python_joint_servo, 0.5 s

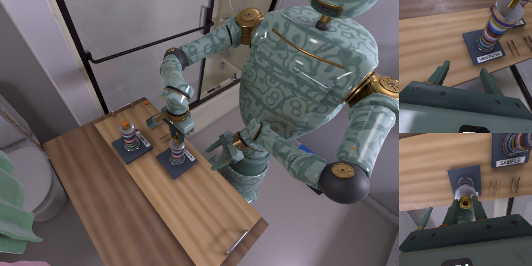R joints 69 25 -60 94 121 -139 -72, 485 -129 1030, -1 1 -100, 8 -100 -1, 30. L joints 89 15 -122 122 44 -82 -54, 401 -14 939, 60 -32 -74, -49 -87 -2, 71. Torso joints 389. Base. Camera 734 177 1597, -46 -38 -80, -74 67 11
right.servo_j([1.209, 0.445, -1.046, 1.647, 2.115, -2.429, -1.254])
right.gripper.move(0.030)
left.servo_j([1.559, 0.259, -2.131, 2.121, 0.762, -1.428, -0.946])
left.gripper.move(0.071)
torso.move(0.389)
base.move(0.000, 0.000, 0.000)

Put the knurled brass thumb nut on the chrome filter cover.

right.servo_j([1.194, 0.442, -1.041, 1.644, 2.095, -2.423, -1.265])
right.gripper.move(0.023)
left.servo_j([1.559, 0.259, -2.131, 2.121, 0.762, -1.427, -0.947])
